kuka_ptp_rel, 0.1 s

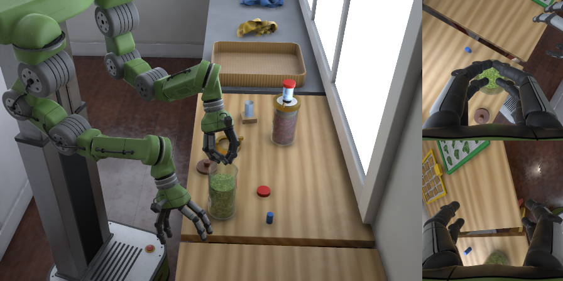R joints 9 -43 94 56 139 94 -35, 526 -318 121, 42 -28 -86, -90 -2 -43, 116, tips 18 -66 147, 18 66 147, -18 66 147, -18 -66 147. L joints -27 2 71 52 50 -121 117, 563 -92 227, 33 -33 -88, -71 -71 0, 0, tips 18 6 146, 18 -7 146, -18 -14 145, -18 14 145. Torso joints 752. Base. Camera 881 -1112 1111, -26 75 -61, 94 33 0

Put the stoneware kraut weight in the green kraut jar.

R: PTP_REL {A1 -0.02, A2 -0.05, A3 0.03, A4 0.04, A5 -0.03, A6 0.02, A7 0.01}
L: PTP_REL {A1 0.33, A2 -1.37, A3 0.97, A4 0.72, A5 0.35, A6 -0.53, A7 0.30}
L: GRIP(0.3)
